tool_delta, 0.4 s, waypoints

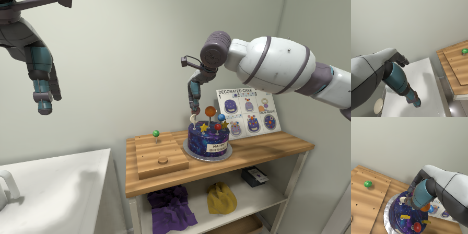R 81 170 594, -3 100 4, -14 -5 99, 7, tips 21 38 153, 24 78 155, 9 53 86. L -306 79 327, 0 100 0, 57 0 -82, 119, tips 21 14 152, 30 -130 154, 6 -130 154. Camera 402, 0 35 94, 100 0 0

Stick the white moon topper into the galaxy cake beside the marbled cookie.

R464461443500500500501t500500500i500500500m500500505 L500500500
